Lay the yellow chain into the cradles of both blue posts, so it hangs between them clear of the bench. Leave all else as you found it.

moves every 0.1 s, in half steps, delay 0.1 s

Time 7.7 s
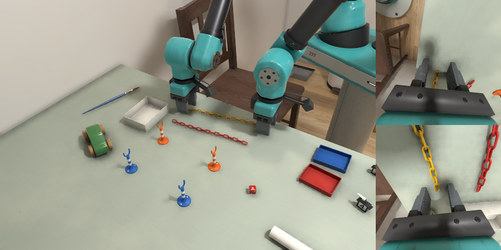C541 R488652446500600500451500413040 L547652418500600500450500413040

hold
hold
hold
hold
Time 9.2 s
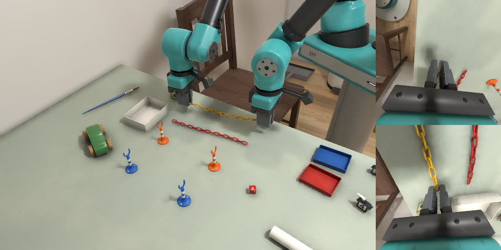C541 R487644444500600495452496413010 L545644415502600496446497416010

R462446451477498507500 L455444443490506498500
R459456443475498508500 L452452436493504499500
R455464439475496508500 L448462431493502499500
R452466436474496511500 L446466427493502499500
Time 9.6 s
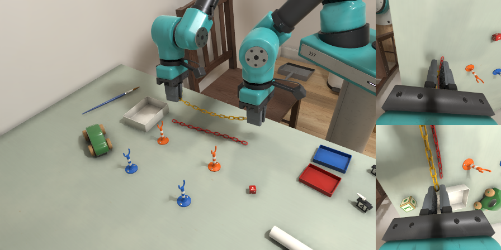C541 R477632431495597475455476414010 L534631400503599489443492419010

R452472436473498513500 L446474427
R452478436473498513500 L445478425496502500500
R452482436473498513500 L443482426496502502500
R449484435474500515500 L443486426497502503500
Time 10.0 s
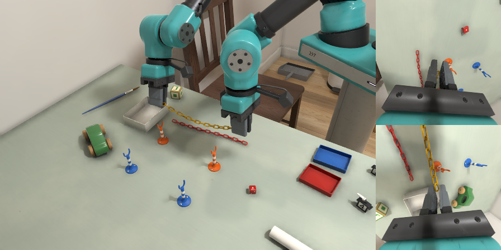C541 R468627419488591459459458419010 L523627386503599486441491420010

R450488432473500518500 L444490423498502505500
R451492434473502520500 L444494423496502506500
R448496433472502522500 L444498422497502508500
R448500433471504523500 L443504424496502510500
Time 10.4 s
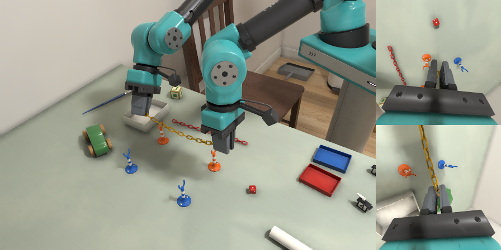C541 R457624405476579443465438429010 L511624370500599485441488420010

R452506436471506525500 L444510428495502513500
R457510444473506524500 L449514435495502515500
R466514455478506520500 L459518448496502512500
R474516469485506515500 L471520462496504510500
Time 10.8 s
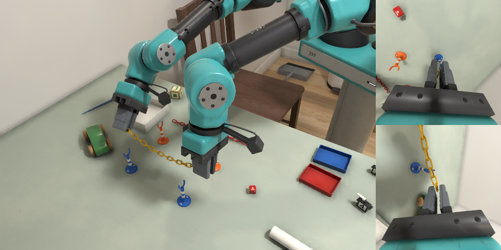C541 R447625392462561430475421444010 L500627355490598483441480422010

R483514481489504511500 L479516476497502508500
R491512489492502508500 L489512485498500505500
R496506495497502503500 L495508493
R499506498
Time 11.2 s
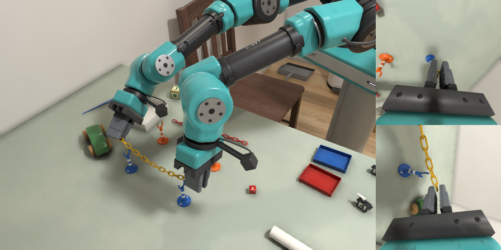C541 R444628388456553427480415451010 L496630350485597481441476423010

L498502501
hold
hold
hold
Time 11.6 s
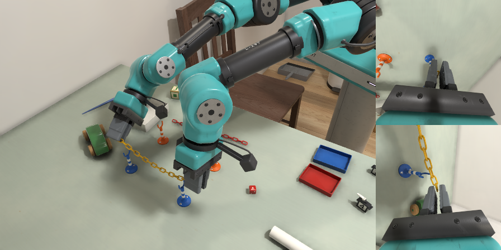C541 R444628388456553428480415451010 L496630350485597481441476423010

hold
hold
R496512500499502503500 L498512501
R493524499497504503500 L497526503
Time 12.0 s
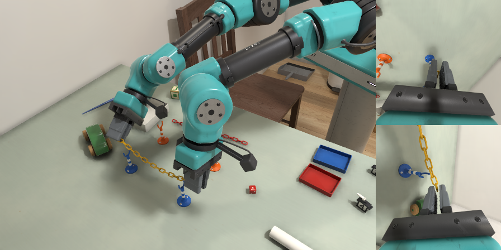C541 R444628388455553428480415451010 L496630350485597481441476423010

R493534499497506503500 L497536503
R496534500497506503500 L499532503
R500526500 L501524502
R500512500 L501512502
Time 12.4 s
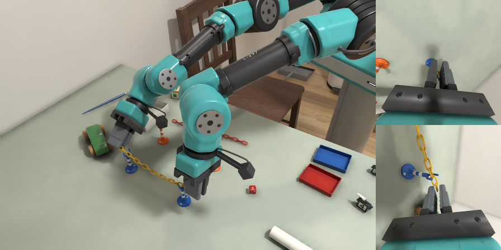C541 R443635388451550428480414453010 L495637351485597481441476423010

hold
R500502500
L500500500
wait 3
R500500500500500500526 L500500500500502500526
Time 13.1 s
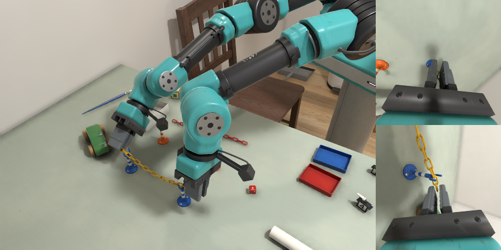C541 R443636388451550428480414453010 L495638351485597481441476423010

hold
hold
hold
hold
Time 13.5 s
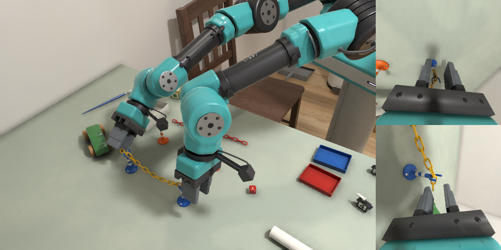C541 R443636388451550428480414453030 L495638351485597481440476423035

hold
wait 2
R500498504502500499500 L503496501
R501496508505500496500 L504490500
R505490517508500494500 L506480500
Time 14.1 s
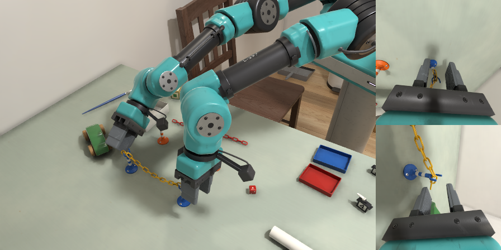C541 R443636388451550429480414453036 L496638351485597481440476423036

R508488525513500490500 L509470501
R511478532521500487500 L512458504
R516476534524500484500 L512450504
R520466537525500483500 L510442504
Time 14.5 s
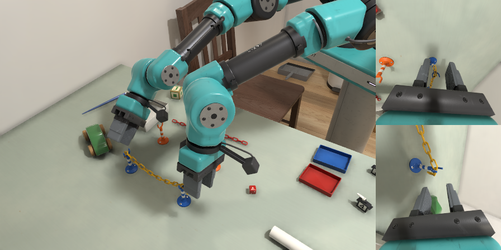C541 R445633394456563435473422443036 L498630351485597481440476424036

R522466537527500482500 L509442505
R519466529525500483500 L507448506
R516470524522500485500 L505454507
R513482516515500489500 L502468506
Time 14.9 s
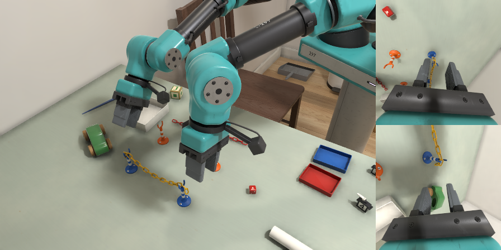C541 R449625401465578449464438430036 L499618352485597481440476424036

R508488510510500494500 L499482503
L498494501
R500498500 L500498500
hold
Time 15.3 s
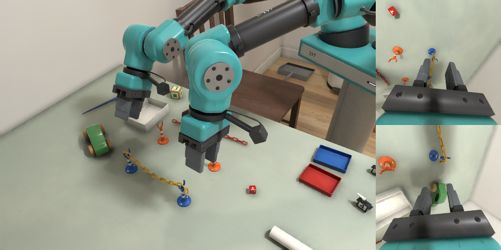C541 R451623403468583454462444426036 L499615353485597481440476424036

hold
hold
hold
hold
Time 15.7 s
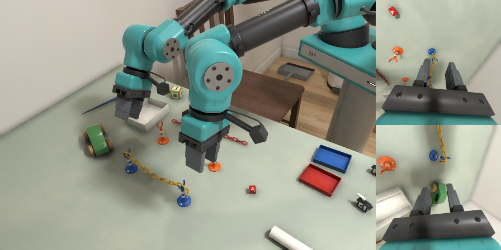C541 R451623403468583454462444426036 L500615353485597481440476423036

hold
hold
hold
hold
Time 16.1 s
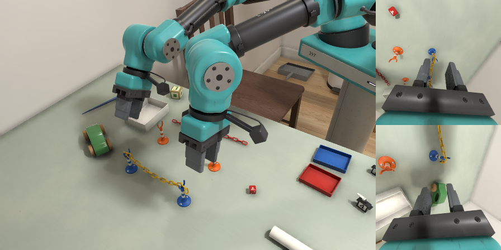C541 R451623403468583454462444426036 L500615353485597481440476423036

done
